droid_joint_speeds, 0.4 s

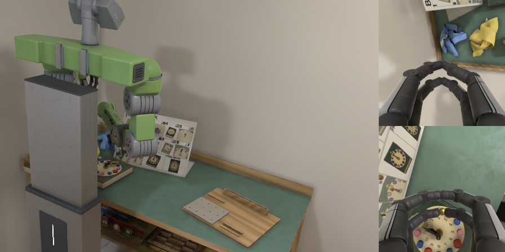R joints -54 -6 72 31 29 -137 -105, 392 80 931, 18 -38 -91, -89 -45 1, 0, tips 18 -7 129, 18 4 129, -18 11 129, -18 -11 130. L joints 35 -10 95 48 67 -134 14, 530 426 1189, 52 1 -85, -84 17 -51, 0, tips 19 4 146, 18 -5 145, -18 -5 146, -18 4 146. Torso joints 781. Base. Camera -1028 -926 1816, 84 40 -37, 46 -88 9

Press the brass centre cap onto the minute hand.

[-0.30, 0.60, -0.60, -0.23, -0.21, 0.37, -0.09, 1.00, 0.000, 0.000, 0.000, 0.000, 0.000, 0.000, 0.000, 0.000, 0.000, 0.000, 0.000, 0.000, -0.01, -0.01, 0.01, 0.01, 0.00, 0.00, 0.01, 1.00, 0.000, 0.000, 0.000, 0.000, 0.000, 0.000, 0.000, 0.000, 0.000, 0.000, 0.000, 0.000, 0.000, 0.000, 0.000, 0.000]
